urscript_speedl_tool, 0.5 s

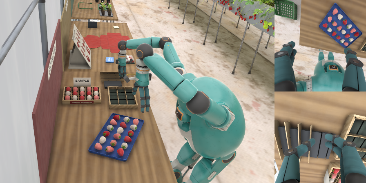R -39 950 1883, 1 100 -1, 36 -1 -93, 25, tips 0 -22 145, 12 21 146, -12 21 147. L 67 673 1099, 0 100 0, -33 0 95, 126, tips 0 75 145, 12 -74 147, -12 -74 147. Camera 1027, 4 50 87, 100 -8 0

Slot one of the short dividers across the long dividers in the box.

speedl(in_tool([0.007, -0.055, 0.026, 0.02, 0.01, 0.36]), a=5) # right
rq_move(203) # right
set_thumb([0.000, 0.000, 0.000]) # right
set_index([0.000, 0.000, 0.000]) # right
set_middle([0.000, 0.000, 0.000]) # right
speedl(in_tool([0.000, 0.000, 0.000, 0.00, 0.00, 0.00]), a=5) # left
rq_move(0) # left
set_thumb([0.000, 0.000, 0.000]) # left
set_index([0.000, 0.000, 0.000]) # left
set_middle([0.000, 0.000, 0.000]) # left
